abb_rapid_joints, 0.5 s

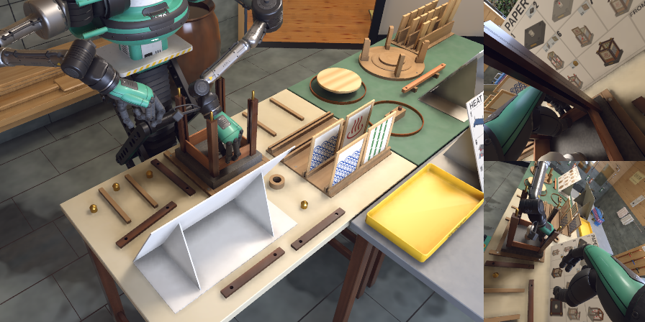R joints 79 79 -67 107 114 -72 -39, 433 -278 322, -1 0 -100, 41 91 -1, 38, tips 15 21 124, 24 73 125, 6 73 125, -10 40 66, -21 39 59. L joints 82 12 -111 96 36 -78 103, 461 -35 85, 4 9 -100, -100 -6 -5, 5, tips 15 -36 125, 25 -56 126, 7 -57 125, -10 -43 56, -22 -41 51. Torso joints 325. Base. Camera 1241 -667 980, -55 49 -67, 66 75 1
T_ROB_R: MoveAbsJ [79.3,79.2,-66.6,107.5,113.5,-71.8,-39.2], vmax, fine, tool0;
T_ROB_R: g_MoveTo 37.6;
T_ROB_R: Set_thumb [15.4,20.6,124.2];
T_ROB_R: Set_index [23.7,73.2,125.3];
T_ROB_R: Set_middle [6.1,73.3,125.3];
T_ROB_R: Set_ring [-10.0,40.2,65.9];
T_ROB_R: Set_little [-21.1,38.7,59.3];
T_ROB_L: MoveAbsJ [82.5,12.5,-111.3,96.2,35.7,-78.2,102.6], vmax, fine, tool0;
T_ROB_L: g_MoveTo 5.3;
T_ROB_L: Set_thumb [14.8,-36.4,125.0];
T_ROB_L: Set_index [24.6,-56.0,126.0];
T_ROB_L: Set_middle [6.6,-57.2,125.0];
T_ROB_L: Set_ring [-9.9,-43.1,55.6];
T_ROB_L: Set_little [-21.7,-41.4,50.8];
Set_torso [324.8];
Set_base [0.0,0.0,0.0];

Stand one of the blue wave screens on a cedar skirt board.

T_ROB_R: MoveAbsJ [79.4,79.2,-66.5,107.5,113.6,-71.9,-39.1], vmax, fine, tool0;
T_ROB_R: g_MoveTo 37.7;
T_ROB_R: Set_thumb [15.4,20.4,124.2];
T_ROB_R: Set_index [23.5,73.3,124.8];
T_ROB_R: Set_middle [5.4,73.7,124.8];
T_ROB_R: Set_ring [-10.0,40.3,65.6];
T_ROB_R: Set_little [-20.8,38.7,59.3];
T_ROB_L: MoveAbsJ [91.9,16.0,-103.9,104.5,45.6,-85.2,97.8], vmax, fine, tool0;
T_ROB_L: g_MoveTo 24.3;
T_ROB_L: Set_thumb [14.7,-27.5,124.4];
T_ROB_L: Set_index [23.5,-67.1,125.6];
T_ROB_L: Set_middle [6.6,-66.3,125.5];
T_ROB_L: Set_ring [-9.9,-40.6,63.3];
T_ROB_L: Set_little [-20.8,-39.5,57.1];
Set_torso [324.0];
